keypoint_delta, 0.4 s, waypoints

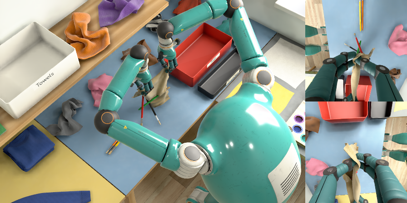R 14 1384 1144, 2 100 -2, 75 -3 -66, 0, tips 0 -5 143, 12 6 145, -12 6 145. L -94 1383 1023, 1 100 -1, -76 2 65, 0, tips 0 5 143, 12 -8 145, -12 -8 145. Base. Camera 1614, -3 82 57, 100 4 0

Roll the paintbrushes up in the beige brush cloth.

R499516502499500500499500500t500509495i500491496m500491496 L498516502497500504504500498t500490496i500509496m500510496 B500500500
